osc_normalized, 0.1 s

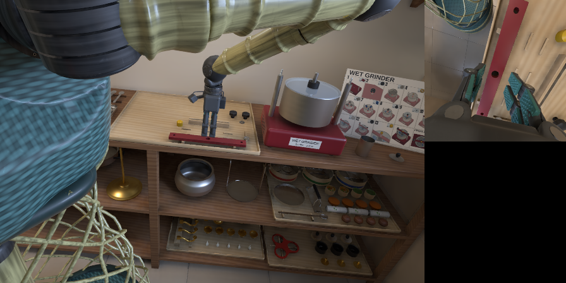R 591 -48 75, -1 0 -100, 80 60 -1, 50. Base. Camera -119 -574 581, 69 49 -54, 63 -77 10

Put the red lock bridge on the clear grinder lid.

[0.000, -0.001, -0.039, 0.000, 0.000, 0.000, 0.11, 0.000, 0.000, 0.000]
